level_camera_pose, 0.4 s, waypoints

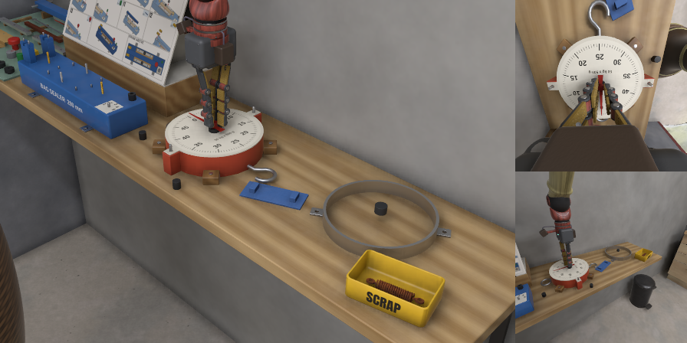R -89 642 1185, -1 100 -1, -70 -1 -71, 11. Camera 723, 0 55 84, 100 0 0
R478660546499600499430499429011

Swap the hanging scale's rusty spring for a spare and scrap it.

R478660546500600499430499429024
